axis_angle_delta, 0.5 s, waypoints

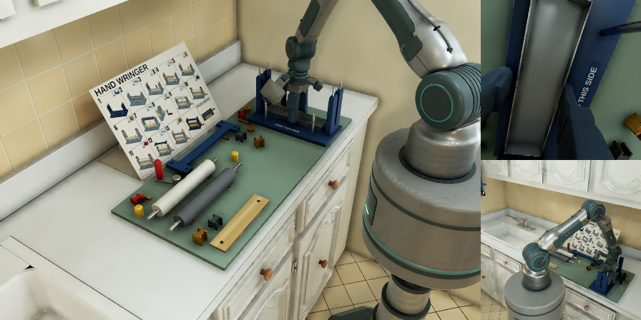R 415 -392 45, 3 11 -99, 36 93 11, 63. Base. Camera 290 936 852, 18 -78 -60, -98 -22 -2

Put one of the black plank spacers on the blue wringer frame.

position: 0.1 -0.7 2.3; rotation: -0.96 0.27 0.03 0.4; gripper: 6.3
base: 0.0 0.0 0.0
